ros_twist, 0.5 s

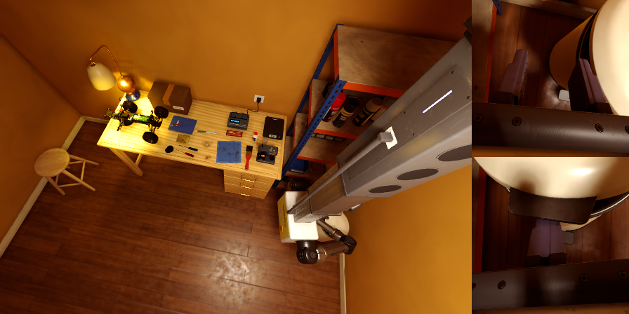R 342 67 405, 74 -1 -67, -1 -100 0, 0. L 473 215 433, 64 -16 -75, -18 -98 5, 47. Base. Camera -464 -269 2287, 3 44 -90, 100 0 3

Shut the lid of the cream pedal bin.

right_twist: {linear: {x: -0.020, y: 0.007, z: -0.135}, angular: {x: 0.00, y: -0.06, z: 0.00}}
right_gripper: {position: 0.000}
left_twist: {linear: {x: 0.000, y: 0.000, z: 0.001}, angular: {x: 0.00, y: 0.00, z: 0.00}}
left_gripper: {position: 0.047}
cmd_vel: {linear: {x: 0.000, y: 0.000}, angular: {z: 0.000}}
